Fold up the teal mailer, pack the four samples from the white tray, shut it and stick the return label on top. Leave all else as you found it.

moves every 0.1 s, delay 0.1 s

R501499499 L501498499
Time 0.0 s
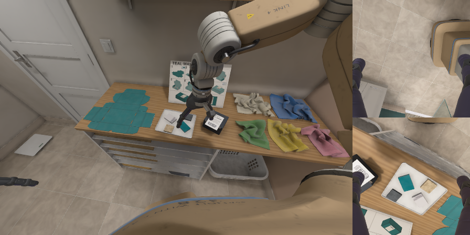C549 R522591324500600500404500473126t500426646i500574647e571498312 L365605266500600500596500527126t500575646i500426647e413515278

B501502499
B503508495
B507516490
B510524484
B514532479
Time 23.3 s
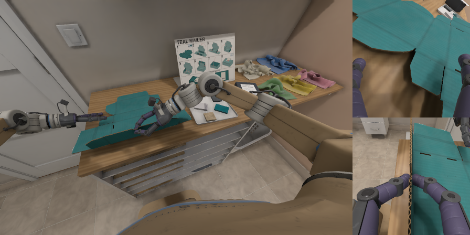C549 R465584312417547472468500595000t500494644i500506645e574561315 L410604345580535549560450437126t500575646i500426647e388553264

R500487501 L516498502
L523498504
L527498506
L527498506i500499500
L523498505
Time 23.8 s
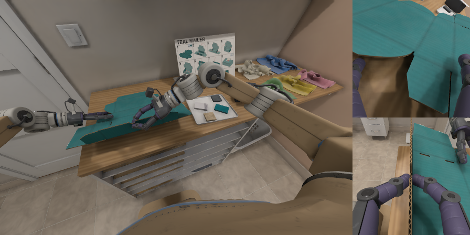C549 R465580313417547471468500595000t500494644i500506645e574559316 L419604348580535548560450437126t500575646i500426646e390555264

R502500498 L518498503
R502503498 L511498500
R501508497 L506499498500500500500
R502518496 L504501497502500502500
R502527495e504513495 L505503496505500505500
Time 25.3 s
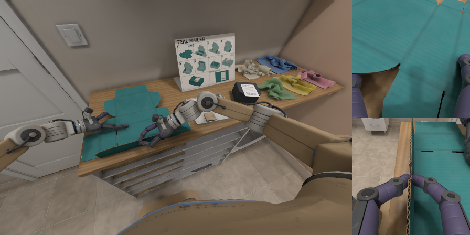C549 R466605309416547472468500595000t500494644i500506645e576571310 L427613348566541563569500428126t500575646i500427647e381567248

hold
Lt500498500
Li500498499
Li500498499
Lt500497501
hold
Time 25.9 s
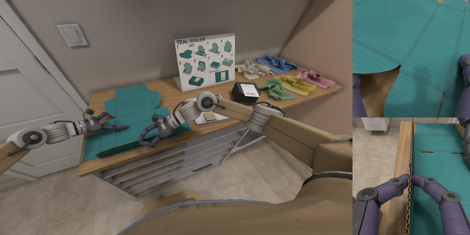C549 R466605310417547471468500595000t500493644i500506645e576571310 L427613348565540564570502428126t500576645i500426646e381568248

hold
R502499500
Lt500496502
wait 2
Rt500517491i500473484
Rt500502499i500497499 Lt500496502i500499500
Rt500498500i500502500
Rt500497500i500504500
Rt500491500i500510500 Lt500496501
Rt500476500i500523500 Lt500495501
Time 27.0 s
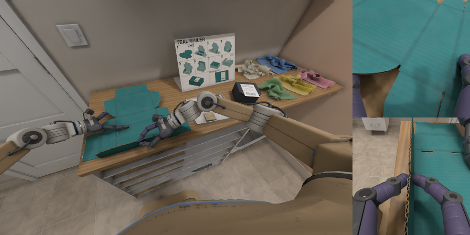C549 R466605310417547471468500595007t500488645i500511646e576571310 L427613348565540564569502428126t500575646i500425646e381568248

R501498499t500464500i500532501 Li500500501
Rt500475500 Lt500495502
Rt500489500 Li500501501
Li500503501
Li500504501
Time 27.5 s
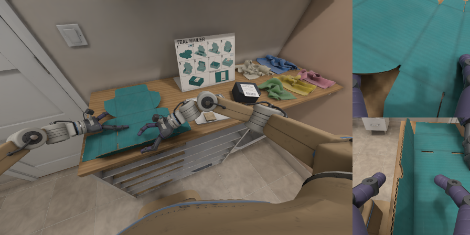C549 R466605310417547471468500595069t500456646i500542647e576571310 L427613348565540565570502428126t500576646i500425646e381568248

Lt500494502
Li500503501
hold
R501491499 Lt500494503
R502474499 Lt500493503
R497467505502500496500
R485476517504500489500
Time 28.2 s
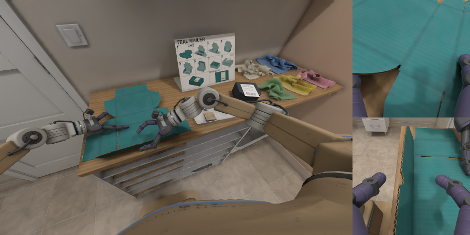C549 R466597310418549472468500595070t500456646i500542647e575567312 L427613348565540564569502428126t500575646i500426647e381568248

R476492525505500485500
R475506528506500483500
R481519526506501484500 Lt500493502
R488528521506501486500
R495532514504501490500
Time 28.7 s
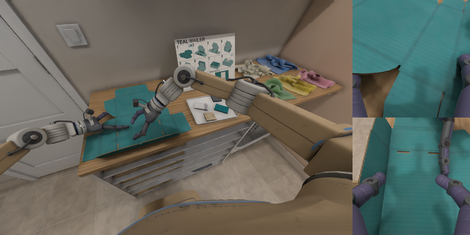C549 R456603324433571477468501595070t500456646i500542647e552552317 L427613348565540564569502428126t500575646i500426647e381568248

R499530506 Li500503500
R501524501
R502518499
R502511499
Li500500501
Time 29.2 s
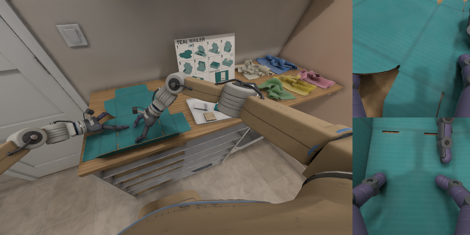C549 R455612326435573479468500595069t500456645i500541646e548554315 L427613348565540564569502428126t500574646i500428646e381568248

R502511498500500498500t500500501i500502501 L500502500502500503500t500493502
Li500500501
Ri500503501
L500502500501500503500t500492502i500506501
Ri500504501 L504497501497502499500t500486501i500513501
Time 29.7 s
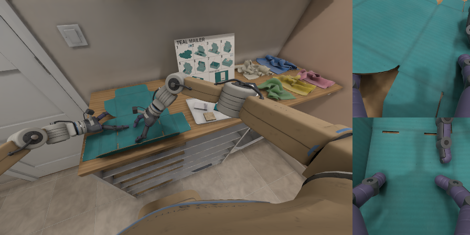C549 R455612326435573478468500595069t500456646i500541646e547554315 L427613348565540564569502428126t500574646i500426646e381568249

L509492503493504496500t500487500i500512500
Ri500505501 L513485504495505497500t500490500i500511500
Rt500501501 L513482503498505501500t500495499i500511500
L511482498499506503500t500496500i500512500
Ri500506502 L509481493499506503500t500496499i500513500
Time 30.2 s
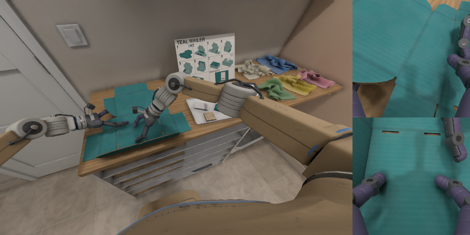C549 R455612326436573478468500595069t500456646i500541646e547554315 L431608349571543557564494424100t500557646i500441646e383563254

Rt500501501i500507502 L507480489498506502500t500494500i500500501
L506480486497507501500t500493500i500498501
L505485483498508500500t500493500
Ri500508502 L505491481499508500500t500494500
Ri500508501 L505495479499509500500t500494500i500502501
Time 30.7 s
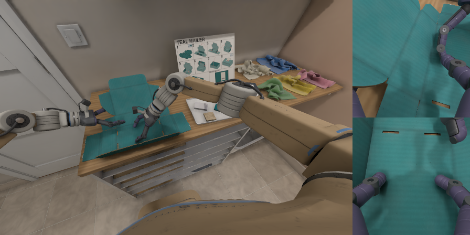C549 R455612326436573478468500595069t500456646i500541647e547554315 L432602341575545548557492418095t500548646i500437646e379559252

L505497478500509501500t500502500i500511502
Ri500509501 L506500479501508501500t500488499i500535501
Rt500501500 L506502479501507501500t500473496i500557494
Ri500510501 L506506480505507504500t500468493i500559488
R502511498 L506509480509508507500t500477494i500548485
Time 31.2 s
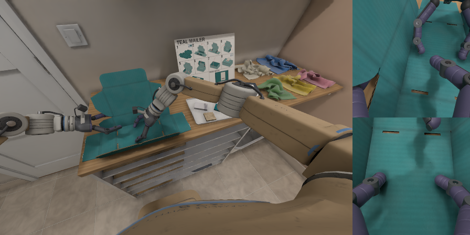C549 R455612326436573478468500595069t500456646i500541647e547554315 L434602332580546540546497411031t500522643i500475645e376558248

Ri500510501 L505513482510511509500t500522503i500481501
L506518483507514509500i500476501
Ri500511500 L504518488507513509500i500479500
Ri500512500 L502511495510511509500i500490499
L501509497512510510500i500499500
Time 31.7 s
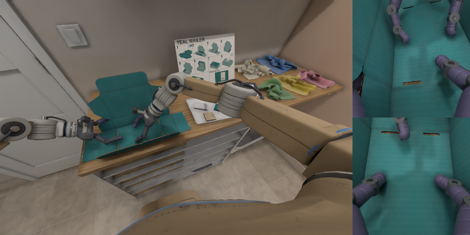C549 R455612326435573478468499595068t500456646i500541647e548554315 L435609327579552533527520406081t500543646i500445645e376557249

Ri500513500 L501507498512508509500i500505501
L500505499508505507500i500509501
Ri500513500 Lt500500501i500511501
L498507500502501503500i500513501
Ri500513500 Li500514501
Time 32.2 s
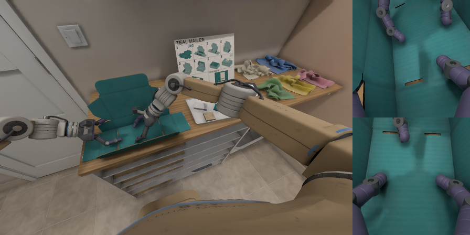C549 R455612326435573478467500595069t500457646i500542647e546554316 L435609327578553533518531407080t500544646i500447646e375557250

Li500516501
Rt500500501 L499508499i500516500
Li500516500
Li500516500
R502510500t500495501i500518499 Li500517499
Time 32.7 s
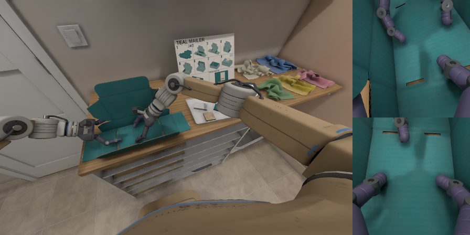C549 R455612326436573478467500594069t500457646i500542647e546554316 L435609327578553533518532407076t500544646i500452647e375556250

R505501499t500481500i500532496 Li500518499
R509489497501500498500t500468498i500545492e511494505 Li500518499
R514475498500500500500t500468496i500541490e520489508 Li500519499
R521463500t500483497i500533488 Lt500497501i500520499
R530462503500502502500t500490497 Li500522498
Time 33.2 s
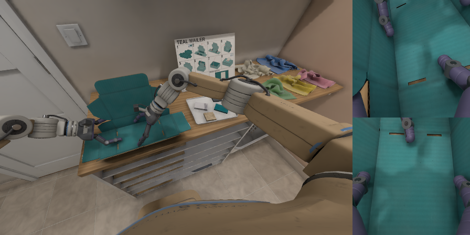C549 R461604324437574478467501595126t500426645i500574646e554550318 L435609327578553533518531407077t500545646i500452647e376556249

R537462506500504503500t500501500i500519490
R543470508499506504500t500505501i500513492 Lt500497500i500524498
R547480508499508504500t500506502i500508495
R550488507499509503500i500503498 Lt500496500i500525497
R550493507499510503500t500502501i500499501 Li500525497
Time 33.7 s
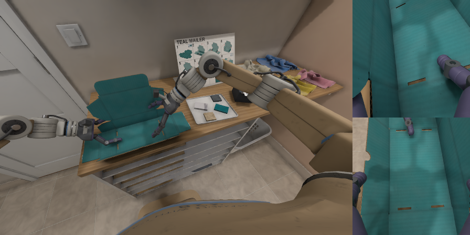C549 R482591328430570485479499598126t500430646i500585640e579551318 L435609327578554533517532407073t500545646i500455646e376556249

R547496507497511502500i500495502 Li500524497
R546497508496512501500i500493503
R543500508495512499500i500492503e540498485
R540506507494512498500i500490504
R528520501495509498500i500491503 Li500513498
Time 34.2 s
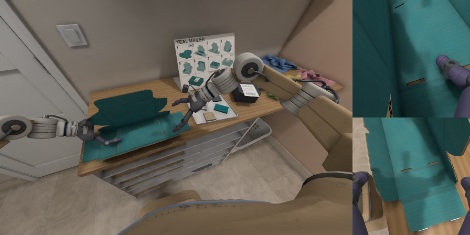C549 R506592332428569496502507600126t500431646i500573645e601552310 L435609326578554532516532407063t500543646i500464646e375556249

R514534495497505498500i500493502 Li500512498
R502538496 Li500511498
R496531503500501499500 Li500510498
R492521511 Li500508499
R490511520500502500500 Li500507499
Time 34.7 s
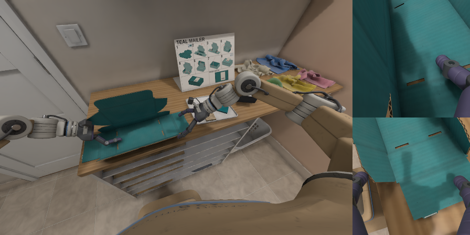C549 R506608334429570497505509599121t500431646i500568646e602560307 L435609326578554532516532407063t500543646i500463646e375556249

R489504524 Li500506499
R487501526501503500500 Li500505500
R482499525501506500500t500501500 Lt500499501i500505500
R479499523501508499500 Lt500500501i500504500
R482499514501500499500t500502500 Li500504500
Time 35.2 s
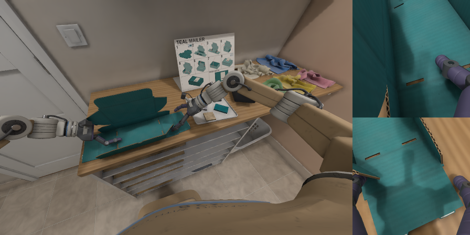C549 R499609347429570502512509599122t500430646i500568646e591560312 L435609326578554532516532407065t500542646i500461647e375556249

R488499504500490500500t500502500 Li500504500
R491499500500485500500 Lt500501500i500504500
R492499499501483500500 Li500504500
R491499500501483500500t500501501 Li500504500
R491499500500483500500 Li500504500
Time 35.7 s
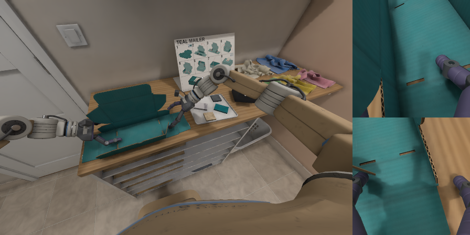C549 R493609348431570484486509599120t500432646i500568646e577553318 L435609326578554532517532407068t500543646i500458647e375556249

R495498500500489499500 Li500504499
R498497500 Lt500501500
Li500504500
hold
hold
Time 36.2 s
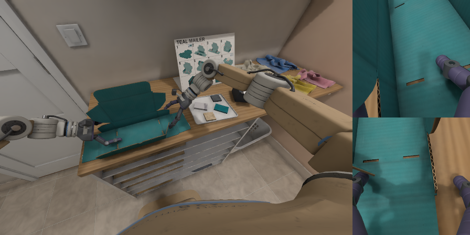C549 R492609348433571478477509597120t500432646i500568646e569549319 L435609326578554532517532407070t500543646i500456646e375556249

Lt500502501
Rt500500499
R499500498t500500499 Li500506500
Rt500499500
Rt500500501
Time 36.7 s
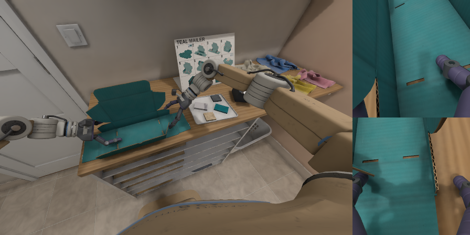C549 R492609348433571478477509597121t500431646i500568646e569549319 L435609326578554532517532407070t500543646i500456646e375556249

hold
Lt500502501i500507500
R500499497t500511500i500488500
R500499494500499500500t500512500i500487501
R500498492499498500500t500510499i500488500 Lt500503500
R500498492499497500500t500506500i500495500
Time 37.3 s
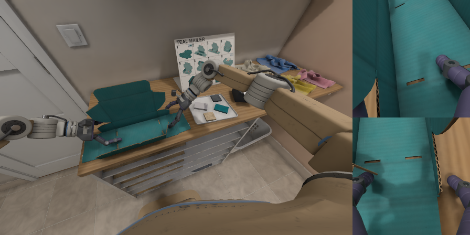C549 R492609346433571476476509597098t500442646i500556647e570550319 L435609326578554532517531407070t500543646i500456646e375556249

R500498492499497500500t500505500i500496500 Li500507500
R501499491499497500500t500505500i500495500
R501498490499497500500t500497500i500494500 Li500507500
R500498490499497500500t500511501i500473498
R500498491499497500500t500527499i500453491
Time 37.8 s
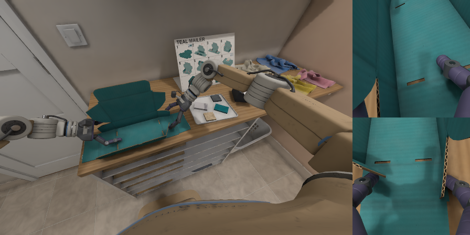C549 R492609342435570472470511595086t500447647i500549646e570549319 L435609326578554533517532407070t500544646i500457647e375556249

R500499490499497499500t500533497i500449487 Li500507500
R496499490499497499500t500516498i500473493 Lt500502501
R488498490t500495501i500505503
R481498491t500491501i500522509 Li500509500
R478499491t500487501i500529508
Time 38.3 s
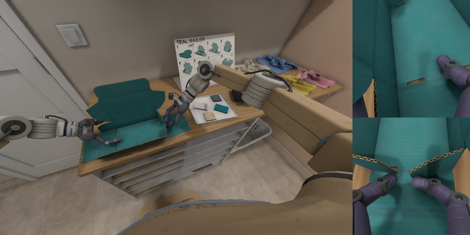C549 R487609338437570468467512593036t500467646i500520644e566549319 L435609326578554532517531407074t500544646i500454647e375556249

R477499490t500486500i500528504 Li500511500
R478499490 Li500512500
R482499492
R490499496i500507500 Li500513499
Rt500497500i500506500
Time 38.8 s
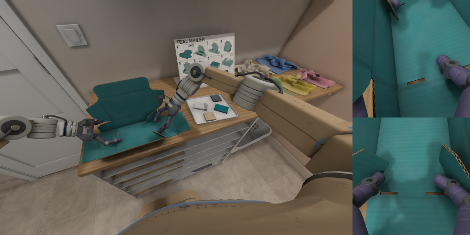C549 R479609335437571468467513594069t500455646i500540647e561551319 L435609327578554533518531407073t500544646i500455647e375556249

Ri500507500 Li500513499
R499498499t500497500 Li500513499
Ri500507500 Li500514499
Ri500507500 Lt500501501
Rt500498500
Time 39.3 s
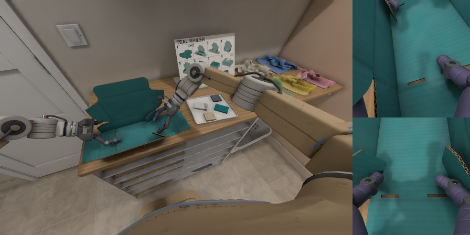C549 R479609335436570468467513594073t500453646i500542647e561551319 L435609327578554533518531407072t500544646i500456646e375556249

hold
Ri500506499 Li500514499
Rt500498500
R508498502502500500500t500496501i500507500e508496502
R524497507507499498500t500488502i500516501 Lt500500499i500515499
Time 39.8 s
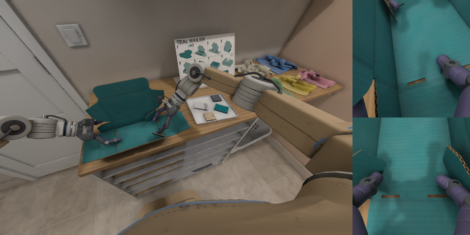C549 R479609335436571469467512594076t500451646i500543647e562550319 L435609327578553533518531407071t500544647i500456646e376556249

R538496511510499495500t500479501i500526500
R544496510510499493500t500477499i500525499
R542496506509499491500t500486498i500516498
R538495500507500487500t500493498e520480502
R534494495505501484500t500498499e511472504 Lt500499501
